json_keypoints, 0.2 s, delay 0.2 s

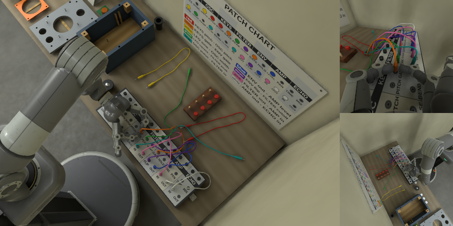R 441 -130 72, 2 -92 -39, -100 -2 0, 12, tips 0 -19 158, 30 124 158, 0 17 160, -30 124 158. Base. Camera 311 -425 1184, 23 22 -95, 66 -75 -2
{"arm": {"points": [438.6, -19.6, 118.8, 456.8, -129.8, 72.2, 424.9, -130.5, 72.2], "thumb": [0.0, -18.8, 158.1], "index": [30.3, 123.9, 157.7], "middle": [0.0, 16.5, 160.4], "ring": [-30.3, 123.6, 157.9]}, "base": [0.0, 0.0, 0.000]}

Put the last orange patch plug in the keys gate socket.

{"arm": {"points": [438.7, -27.6, 137.6, 456.8, -135.5, 85.8, 424.9, -136.0, 85.4], "thumb": [0.0, -19.4, 157.9], "index": [30.3, 123.8, 157.7], "middle": [0.0, 16.6, 160.3], "ring": [-30.3, 124.5, 156.9]}}
